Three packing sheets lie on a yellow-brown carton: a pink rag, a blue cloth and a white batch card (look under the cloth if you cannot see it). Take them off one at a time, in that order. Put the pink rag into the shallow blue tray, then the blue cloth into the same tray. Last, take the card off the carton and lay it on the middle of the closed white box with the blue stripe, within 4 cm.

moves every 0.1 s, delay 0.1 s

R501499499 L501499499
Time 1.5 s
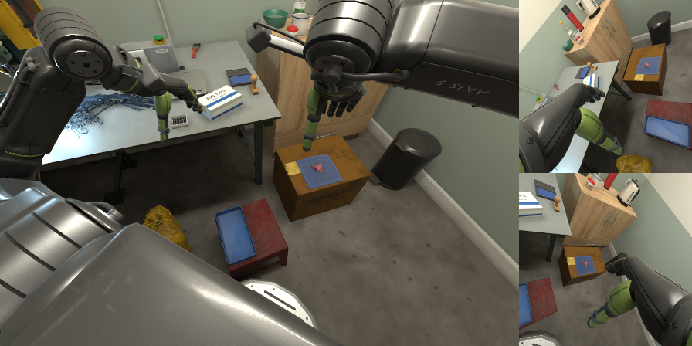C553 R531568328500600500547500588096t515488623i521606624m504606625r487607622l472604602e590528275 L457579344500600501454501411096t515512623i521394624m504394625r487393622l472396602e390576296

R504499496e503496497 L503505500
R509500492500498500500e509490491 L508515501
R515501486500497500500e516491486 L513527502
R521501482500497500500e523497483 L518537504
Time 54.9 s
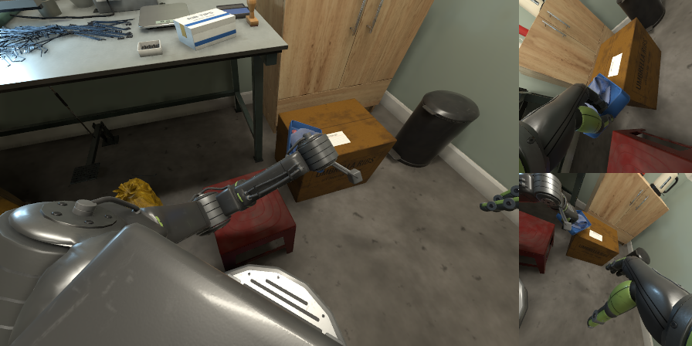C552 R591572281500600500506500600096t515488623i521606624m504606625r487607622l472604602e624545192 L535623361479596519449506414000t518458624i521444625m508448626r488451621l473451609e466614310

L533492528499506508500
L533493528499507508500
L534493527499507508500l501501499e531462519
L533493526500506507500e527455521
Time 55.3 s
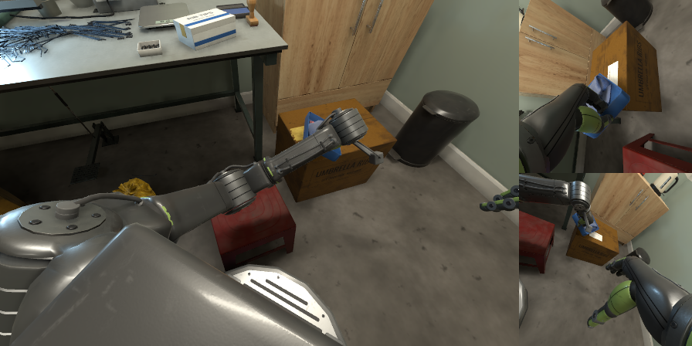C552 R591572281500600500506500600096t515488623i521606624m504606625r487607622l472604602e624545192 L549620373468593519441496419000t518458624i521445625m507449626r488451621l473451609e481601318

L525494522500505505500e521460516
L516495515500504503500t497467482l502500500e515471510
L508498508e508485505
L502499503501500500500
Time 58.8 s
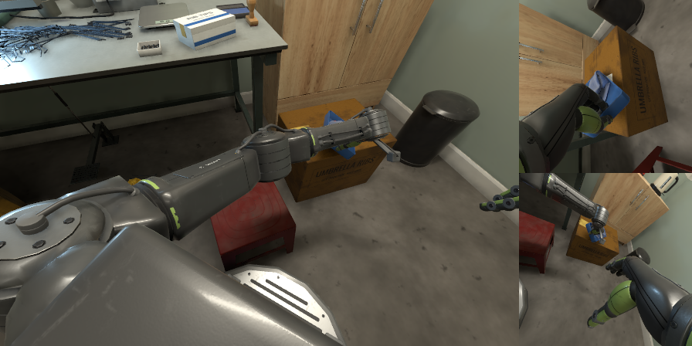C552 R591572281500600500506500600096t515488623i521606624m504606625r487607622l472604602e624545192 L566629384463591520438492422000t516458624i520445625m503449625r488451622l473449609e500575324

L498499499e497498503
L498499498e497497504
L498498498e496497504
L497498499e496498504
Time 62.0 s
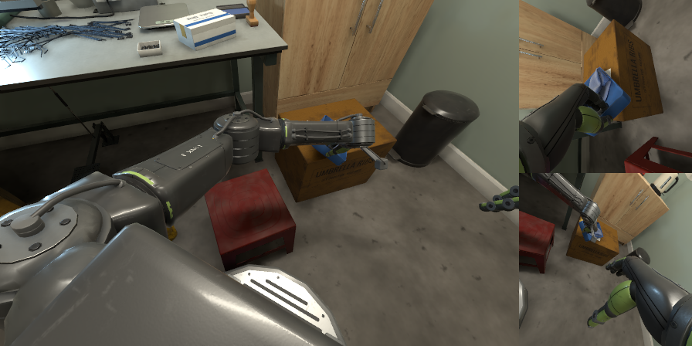C552 R591572281500600500506500600096t515488623i521606624m504606625r487607622l472604602e624545192 L556630378463591520438492422000t515458624i520446625m505448626r488450622l473449609e484574334

L490499494
L491499495
L492499496
L494499496
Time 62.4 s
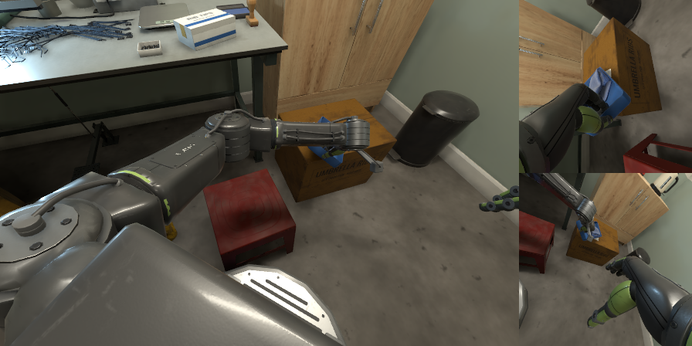C552 R591572281500600500506500600096t515488623i521606624m504606625r487607622l472604602e624545192 L552630375463591520438492422000t515459624i520446625m505448626r488450622l473449609e480575336

L495499497
hold
hold
hold
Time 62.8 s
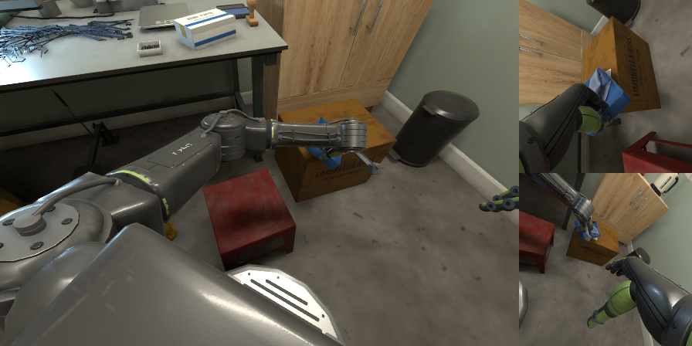C552 R591572281500600500506500600096t515488623i521606624m504606625r487607622l472604602e624545192 L551630374463591520438491422000t515459624i520446625m505448626r488450622l473449609e478575337

L499499500
L498499499
L497499499
L496498499t497469484m500514492
L495498499
L494499499
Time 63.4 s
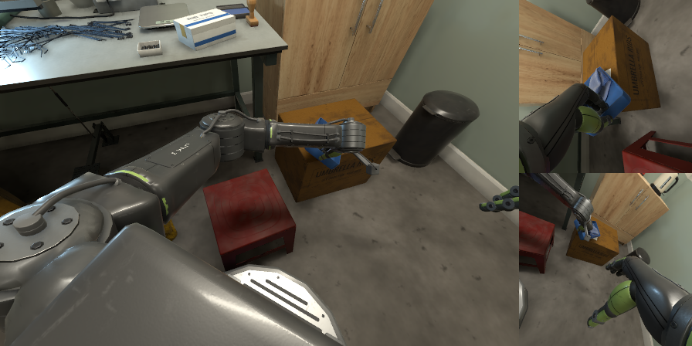C552 R591572281500600500506500600096t515488623i521606624m504606625r487607622l472604602e624545192 L550630374463591520438491422000t515459624i520446625m505448626r488450622l473449609e477575337

L494499498m498516490
L493498497e493497504
L491498497
L490499497m500514491
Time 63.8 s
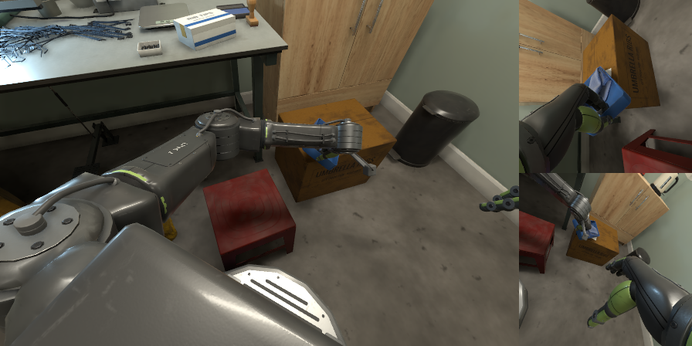C552 R591572281500600500506500600096t515488623i521606624m504606625r487607622l472604602e624546192 L547630373463591520438491422000t515459624i520446625m506448626r488450622l473449609e474575338

L491499497
L490499497m501513492
L490499497t499469484m503509495
L490499497
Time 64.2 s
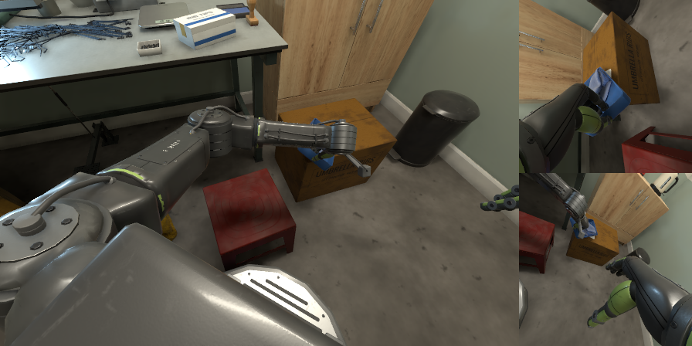C552 R591572281500600500506500600096t515488623i521606624m504606625r487607622l472604602e624545192 L543629371463591520438491422000t514459624i520446625m502449625r488450622l473449609e470575339

L491499497m502512493
L491499497
L490499497
L490498497m501513492l500501500
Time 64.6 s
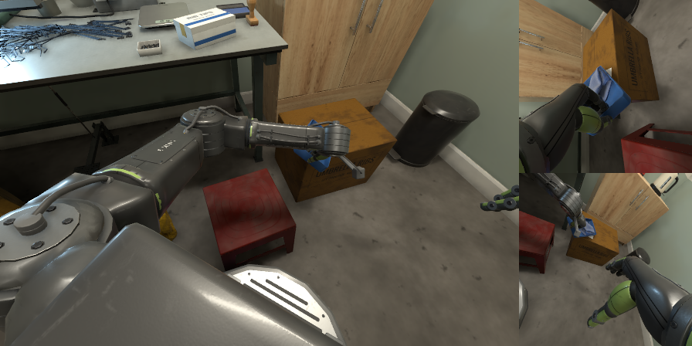C552 R591572281500600500506500600096t515488623i521606624m504606625r487607622l472604602e624545192 L539629370463591520438491422000t515459624i520446625m504448626r488450622l473448609e466575340

L490498497
L490499497
L490499497m503509495l500501500
L490499497
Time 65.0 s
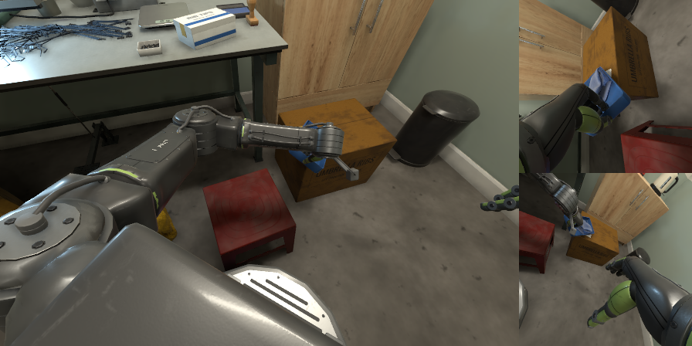C552 R591572281500600500506500600096t515488623i521606624m504606625r487607622l472604602e624545192 L535629369463591520438491422000t514459624i520446625m501449625r488450622l473449609e462575341

L491499497
L491499498m503511494l501502499
L492499498
L493499498
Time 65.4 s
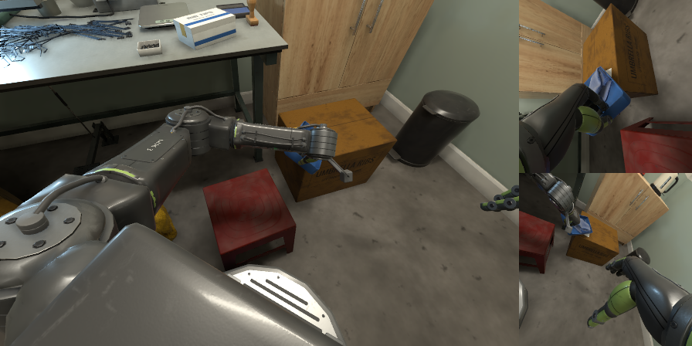C552 R591572281500600500506500600096t515488623i521606624m504606625r487607622l472604602e624545192 L531629367463591520438491422000t515459624i520446625m502449625r488450622l472449609e458576341

L494499498
L495499498
hold
L498499500
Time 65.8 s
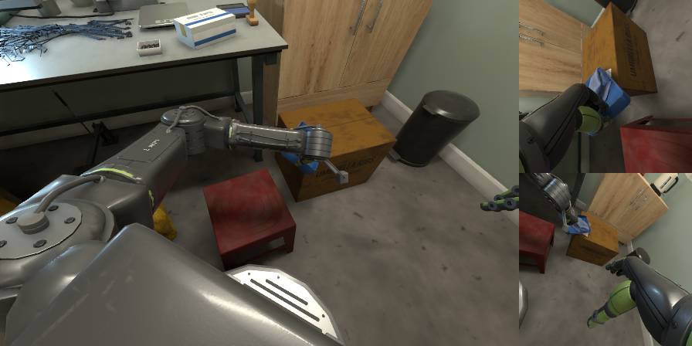C552 R591572281500600500506500600096t515488623i521606624m504606625r487607622l472604602e624545192 L529629366463591520438491422000t515459624i520446625m503449625r488450622l473450609e456576341

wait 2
L499499500
Lt500469484m502512493l500501500
L499498500
L500492500
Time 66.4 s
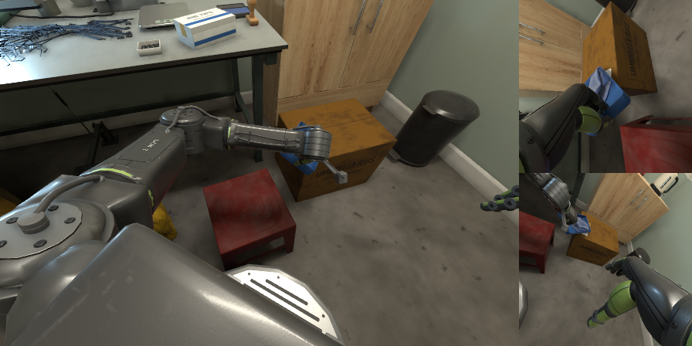C552 R591572281500600500506500600096t515488623i521606624m504606625r487607622l472604602e624545192 L528629366463591520438491422000t515459624i520446625m502449625r488450622l472450609e455576341

L501486500m504510494
L499481499501499499500e499490503
L495481494501498498500m502512493e495490503
L485488485503495494500m500514492l500502499
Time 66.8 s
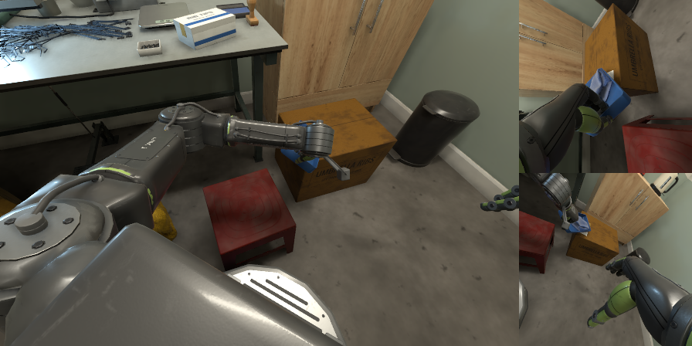C552 R591572281500600500506500600096t515488623i521606624m504606625r487607622l472604602e624545192 L529625366463591520438492422000t515459624i520446625m505448626r488450622l472450609e455574342

L476498476504491489500
L469504471505489487500m504510494
L468506469505488487500
L468507468505488487500m501512493l501501500e472515491
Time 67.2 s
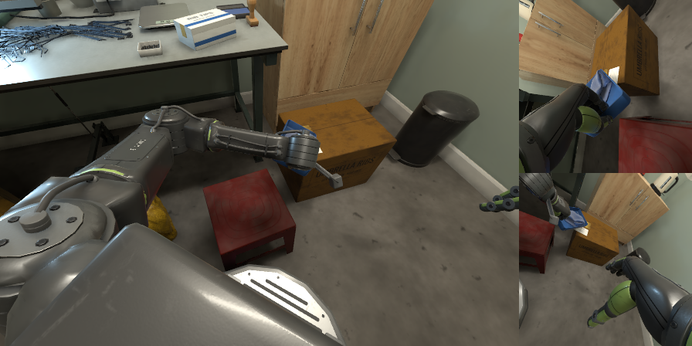C552 R591572281500600500506500600096t515488623i521606624m504606625r487607622l472604602e624545191 L520623357473594521447504415000t515459624i520446625m504449625r488450622l472451609e445577341

L468507468505488487500m499514492e474515489
L468507467505488487500e476517487
L468508467505488488500m502511493e478518486
L468508468505488488500m499514491l501501500e479518485
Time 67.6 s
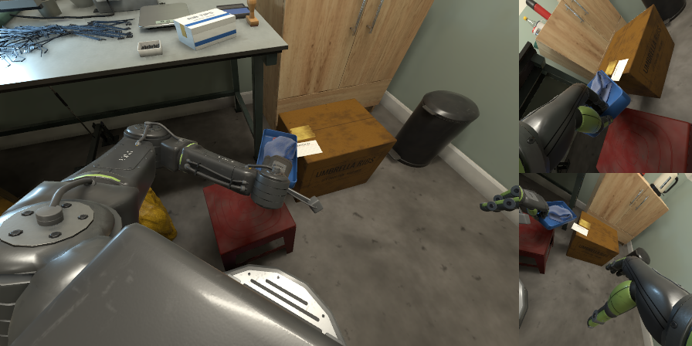C552 R591572281500600500506500600096t515488623i521606624m504606625r487607622l472604602e624545192 L507627343488596525465519408000t516459624i520446625m506449625r488450622l472451609e433583336

L469508469505489488500
L473509473504490490500m501512493l502501499
L479511477503491492500e485524477
L481514480502490495500e480534463
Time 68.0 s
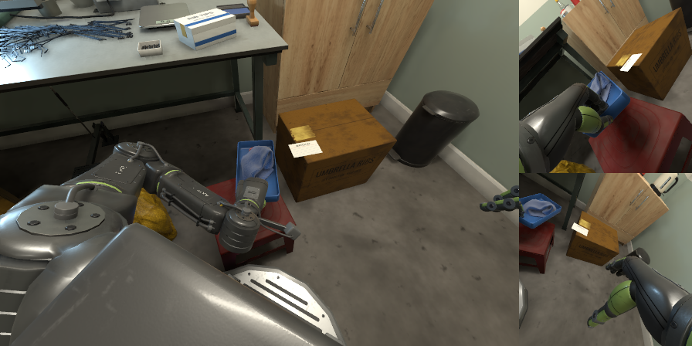C552 R591572281500600500506500600096t515488623i521606624m504606625r487607622l472604602e624545192 L495630329501595531485530406000t516459624i520446625m504449625r488451622l473451609e425591328

L480522480500489498500e479539451
L480529479499487499500e482535449
L481533479500487500500l500499500e486528453
L482533480499488500500e488521455
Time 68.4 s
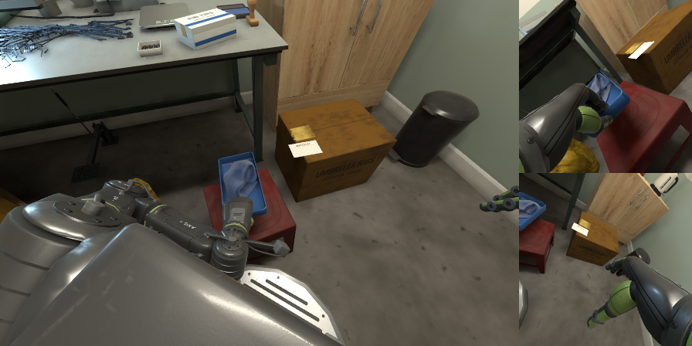C552 R591572281500600500506500600096t515488623i521606624m504606625r487607622l472604602e624545192 L487640320500595531502531405000t516459624i520446625m504449625r488451622l474451608e416606310

L485531484497490500500e488515459
L489527489496492500500e490510466
L494523495494496500500e492505476
L498520500492499499500e493501486
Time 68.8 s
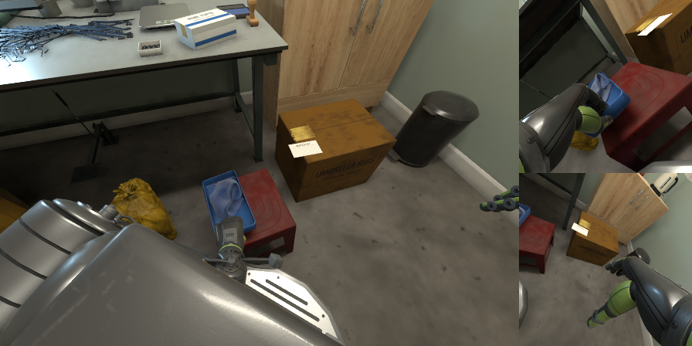C552 R592572281500600501506500600096t515488623i521606624m504606625r487607622l472604602e624545192 L480653313496596527516527405000t516459624i520446625m504449625r488451622l473450608e412613293

L500519502491500498500
L500517502492500498500
L500514501494500499500
L500509500495501500500t498478491i499516493m500508496r500501499
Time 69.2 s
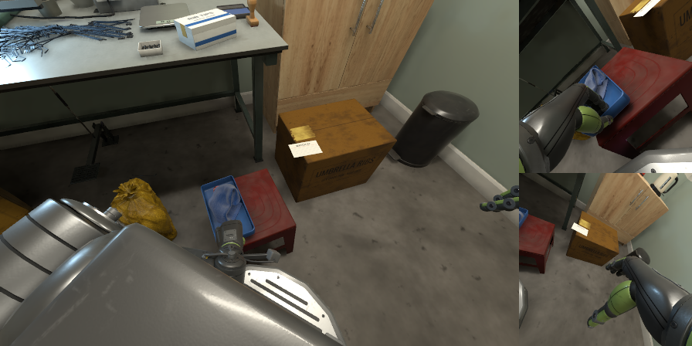C552 R592572281500600500506500600096t515488623i521606624m504606625r487607622l472604602e624545192 L479662313498599515518515403000t516459624i520446625m504449625r488451621l473450608e409612289

L500504500t499495498i500504498m500502499r499500500
Lt500501500i501498500m500498500r500498500l500498500
Lt501503500i501496500m501496500r500496500l500496500
Lt500506499i501493500m500492500r500491500l500492500
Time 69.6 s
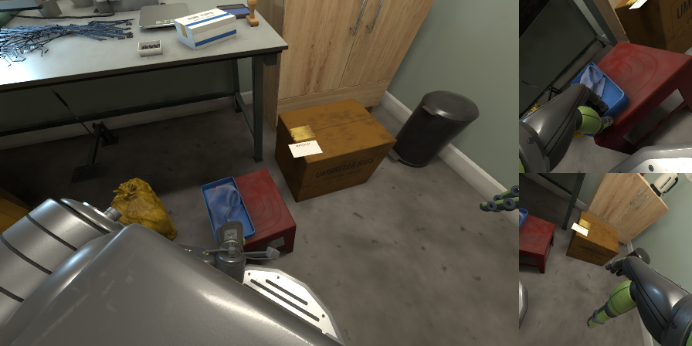C552 R592572281500600500506500600096t515488623i521606624m504606625r487607622l472604602e624545192 L479665313498599510517510402000t515461625i520445625m504448625r487451621l473450608e409612289

Lt500514499i501486500m500486500r500487500l499488501
Lt500511499i501491500r501491500l498487501
Lt500507500r500490501l499489501
Lt500501500
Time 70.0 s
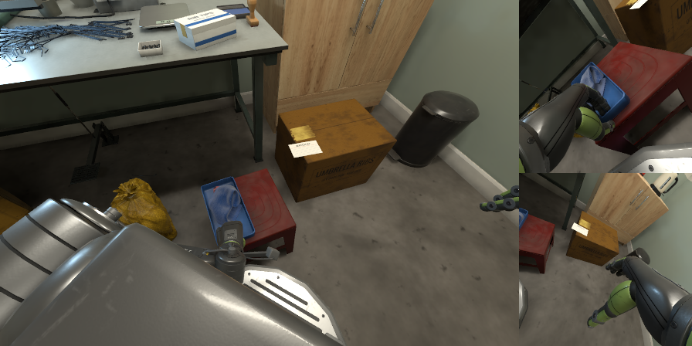C552 R592572281500600500506500600096t515488623i521606624m504606625r487607622l472604602e624545192 L479664313498599510517511402023t515472624i521433625m504435625r488439621l472437609e409612289

hold
Lr500499500
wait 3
L500500501
L500501501
hold
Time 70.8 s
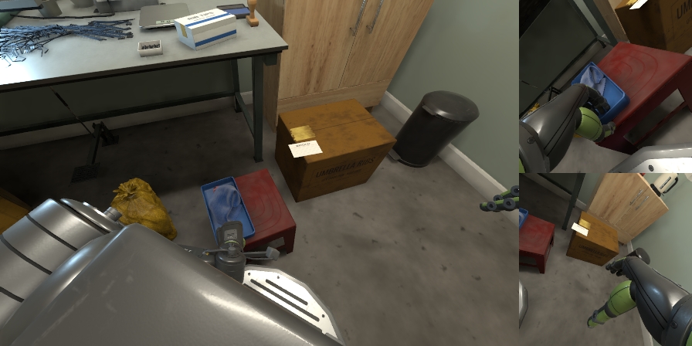C552 R592572281500600500506500600096t515488623i521606624m504606625r487607622l472604602e624545192 L479665313498599510517511402025t515473624i521433625m504433625r488433622l472431610e409612289

hold
L500489501
L501477501
L504467505
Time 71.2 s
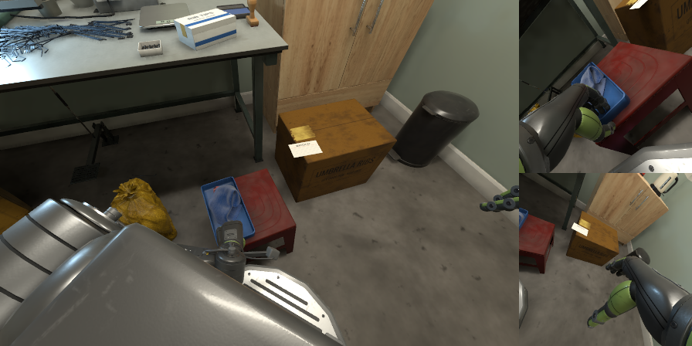C552 R592572281500600500506500600096t515488623i521606624m504606625r487607622l472604602e624545192 L479663313498599510517511402025t515473624i521433625m504433625r488433622l472431610e409612290

L508462510500500499500e509501512
L514462518500500497500e514502517
L519467523500500496500e518503518
L522470527500500496500e522504519
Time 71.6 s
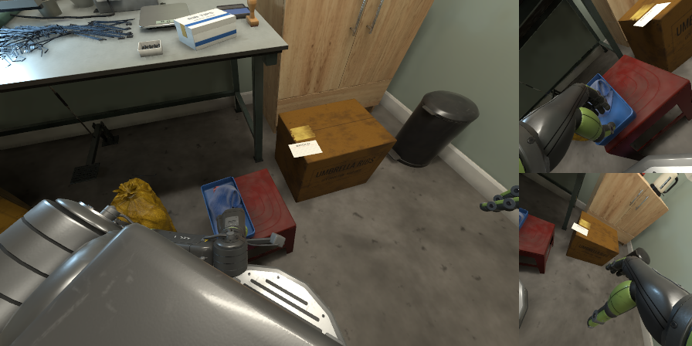C552 R592572281500600500506500600096t515488623i521606624m504606625r487607622l472604602e624545192 L483648317500599511517510402025t515473624i521433625m504433625r488433622l472431610e412612294

L524472530501500496500e525503520
L525473531501500496500e527502521
L525473532501500496500e527500521
L526473532500500496500e528498521
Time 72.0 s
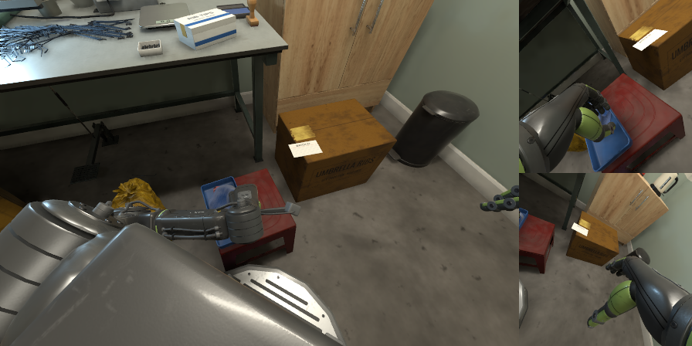C552 R591572281500600500506500600096t515488623i521606624m504606625r487607622l472604602e624545192 L493635329506599511518510402025t515473624i521433625m504433625r488433622l472431610e422613303

L525474530500501496500e527496520
L519479524501501496500e520495516
L513485516501500497500
L506492509
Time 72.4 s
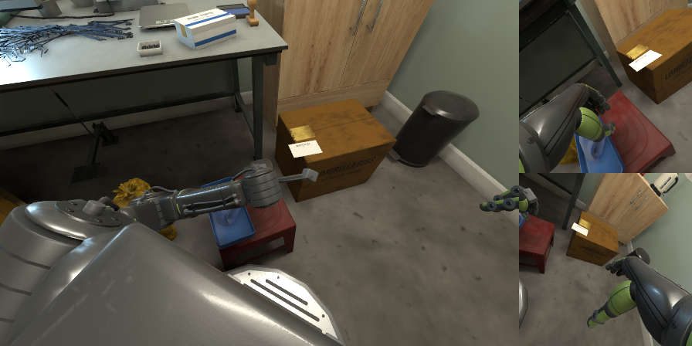C552 R591572281500600500506500600096t515488623i521606624m504606625r487607622l472604602e624545192 L504625342512599512518509402025t515473624i521433625m504433625r488433622l472431610e433612311

hold
hold
L500500500
hold
Lt499504502i501495502m500498501r500501499
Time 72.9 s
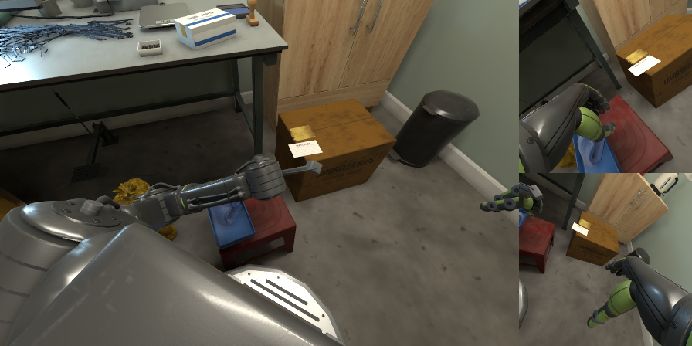C552 R591572281500600500506500600096t515488623i521606624m504606625r487607622l472604602e624545192 L505623344513598512518510402025t515473624i521433625m504433625r488433622l472431610e435612313

Lt499516503i501485503m500488502r501511493l502505498
Lt500529501i502472501m501474502r501523476l505521488
Lt500532497i502471498m502470500r502525457l507530469
Lt501523496m502474498r500512458l505521459
